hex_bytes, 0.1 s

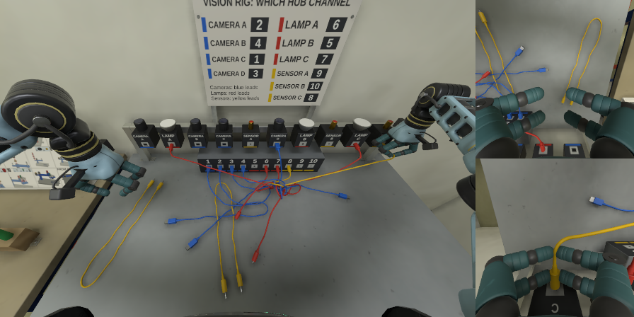R 549 417 412, 0 100 0, -100 0 0, 0, tips 19 -8 108, 19 8 108, -19 11 108, -19 -12 108. L -287 341 213, 0 100 -1, -100 0 0, 25, tips 19 21 109, 19 -21 109, -19 -21 109, -19 21 109. Base. Head 0 47. Camera 577, 0 73 69, 100 0 0

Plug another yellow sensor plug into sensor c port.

7FD8067F5800800800FFF800800800800800800800800800800800800800800800800800800C53800800800800800800800800800800800800800800800800800
